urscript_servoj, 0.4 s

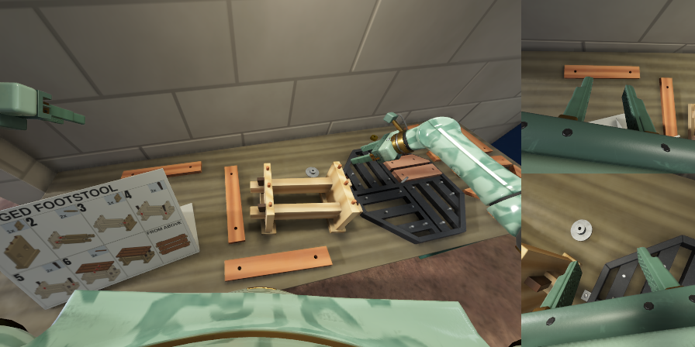R joints 46 52 -41 75 106 -73 -23, 571 -350 149, 40 44 -80, 75 -66 1, 74. L joints 94 93 -76 120 102 -81 52, 447 451 375, 62 0 -79, -1 -100 0, 40. Torso joints 408. Base. Camera 117 3 617, 61 1 -79, 3 -100 0
servoj([0.8057, 0.9022, -0.7128, 1.3175, 1.8466, -1.2740, -0.4065]) # right
rq_move(82) # right
servoj([1.6443, 1.6265, -1.3259, 2.0967, 1.7878, -1.4106, 0.9062]) # left
rq_move(162) # left
set_torso([0.408])
set_base([0.000, 0.000, 0.0000])

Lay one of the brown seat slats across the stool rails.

servoj([0.8044, 0.9028, -0.7115, 1.3167, 1.8479, -1.2728, -0.4092]) # right
servoj([1.6445, 1.6247, -1.3253, 2.0977, 1.7871, -1.4139, 0.9102]) # left
set_base([-0.007, 0.011, 0.0639])
